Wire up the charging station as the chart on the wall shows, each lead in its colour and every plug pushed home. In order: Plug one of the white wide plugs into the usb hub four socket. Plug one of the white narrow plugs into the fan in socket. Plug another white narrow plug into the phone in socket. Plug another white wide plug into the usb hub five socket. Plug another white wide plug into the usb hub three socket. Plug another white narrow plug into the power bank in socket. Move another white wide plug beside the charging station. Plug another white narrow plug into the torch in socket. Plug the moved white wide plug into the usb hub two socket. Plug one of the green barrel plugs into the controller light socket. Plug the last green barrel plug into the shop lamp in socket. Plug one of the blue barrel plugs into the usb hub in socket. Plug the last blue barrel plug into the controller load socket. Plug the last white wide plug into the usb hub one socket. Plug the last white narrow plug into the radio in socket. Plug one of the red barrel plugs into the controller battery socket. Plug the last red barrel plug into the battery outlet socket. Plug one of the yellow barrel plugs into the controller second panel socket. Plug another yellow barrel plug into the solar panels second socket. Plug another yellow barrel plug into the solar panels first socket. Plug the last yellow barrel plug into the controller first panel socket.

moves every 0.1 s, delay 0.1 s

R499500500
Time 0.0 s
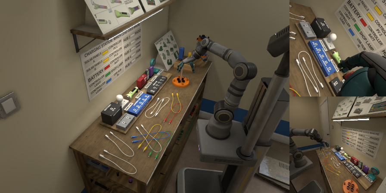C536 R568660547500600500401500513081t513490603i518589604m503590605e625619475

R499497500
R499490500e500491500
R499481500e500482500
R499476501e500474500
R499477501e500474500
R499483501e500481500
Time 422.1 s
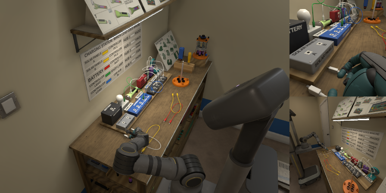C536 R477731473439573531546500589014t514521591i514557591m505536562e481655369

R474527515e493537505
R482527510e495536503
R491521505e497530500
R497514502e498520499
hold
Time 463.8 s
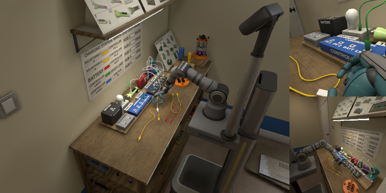C536 R523732551500561420400500500012t515522591i515557592m505537562e561651536

R501493511
R501497505500499500500
hold
hold
hold
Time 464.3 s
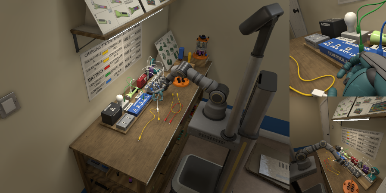C536 R524730555502560420400500497012t515522591i515557592m505537562e562652538

R501498502500503500500
R503497503500506500500
R504497504500507500500
R503498504500507500500
R502498503
hold
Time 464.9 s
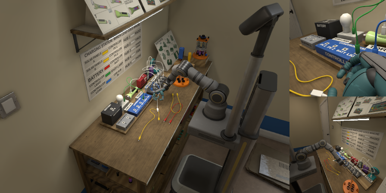C536 R525729556497560420400500504012t515522591i515557592m505537562e563650538

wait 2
R500500500
hold
R499503495500499500500
R498508487500498500500
R497515476500496500500e491505490
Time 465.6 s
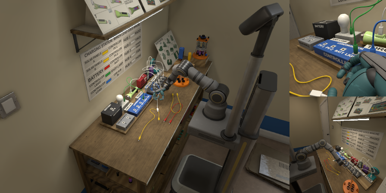C536 R525729556495560420400500506012t515522591i515557592m505537562e563650538

R496522467500495500500
R496526468500495500500
R497527475
R498523486
R500517494
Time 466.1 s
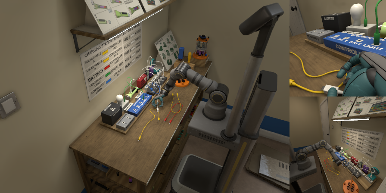C536 R523738544500560420400500500012t515522591i515557592m505537562e560653534

R500510499
hold
hold
Rt499500500m501500500
R500500500
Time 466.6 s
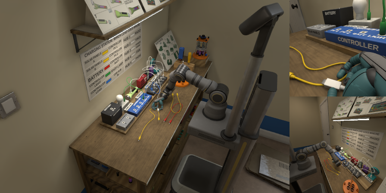C536 R523743543500560420400500500013t515522591i515557592m505537562e559656535

Rm501499501
hold
hold
hold
hold
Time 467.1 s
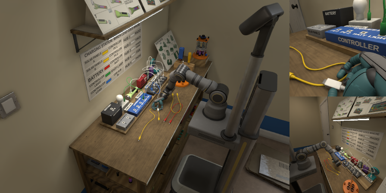C536 R523742543500560420400500500012t514522591i515557592m506536563e559655535

R500497501m500500499
R501494501
R504494501
R507497501
R506502501
R504506501
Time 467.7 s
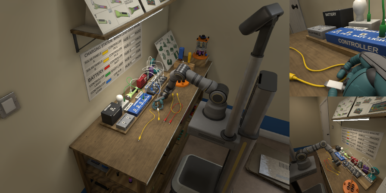C536 R524741543500560420400500500012t514522591i515557592m506536562e559654535

hold
hold
Rm499501502
hold
Ri499500500
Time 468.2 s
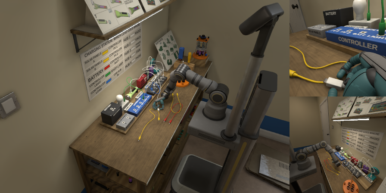C536 R525742543500560420400500500012t514522591i515557592m506536561e559655535

Rm500501503
Rt501503500i500497500m500500502
Rt501505500i501495500
Rm500500501
Ri500495500
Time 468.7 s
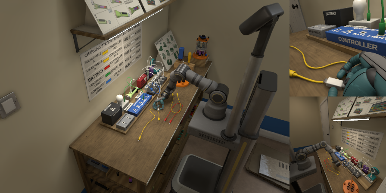C536 R525742543500560420400500500010t514524591i515556592m505536561e559655535

Ri500495500
Rt500501500i500495500
Rt500502500i500499500
Rt500498499i500498499
Rt500502498i501495497
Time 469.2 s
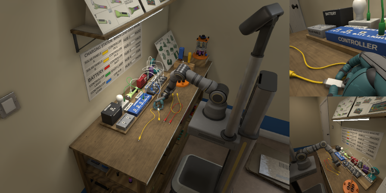C536 R525742543500560420400500500005t515527591i515552592m505536561e559655535

Rt501507496i502490495m500500498
Rt501511494i502487493m500500497
Rt501511495
Rm500500497
hold
